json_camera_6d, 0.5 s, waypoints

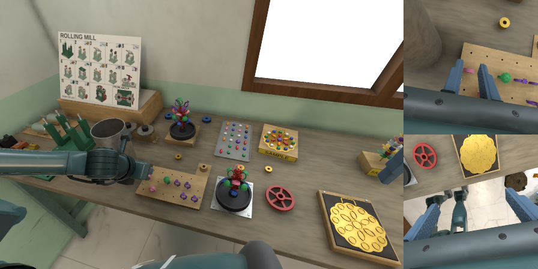R 382 83 298, 0 75 66, 96 18 -21, 110. L -188 117 587, 14 25 96, 97 17 -19, 26. Base. Head 16 41. Camera 546, 0 -75 -66
{"right": {"position": [0.382, 0.083, 0.298], "rotation": [0.274, -0.636, 0.722, 0.962, 0.181, -0.206], "gripper": 0.110}, "left": {"position": [-0.188, 0.117, 0.587], "rotation": [0.209, -0.953, 0.220, 0.968, 0.169, -0.187], "gripper": 0.026}, "base": [0.000, 0.000, 0.000], "head": [0.276, 0.721]}

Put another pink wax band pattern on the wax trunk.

{"right": {"position": [0.382, 0.083, 0.298], "rotation": [0.274, -0.636, 0.722, 0.962, 0.181, -0.206], "gripper": 0.110}, "left": {"position": [-0.187, 0.140, 0.608], "rotation": [0.204, -0.954, 0.219, 0.968, 0.163, -0.192], "gripper": 0.026}, "base": [0.000, 0.000, 0.000], "head": [0.275, 0.721]}
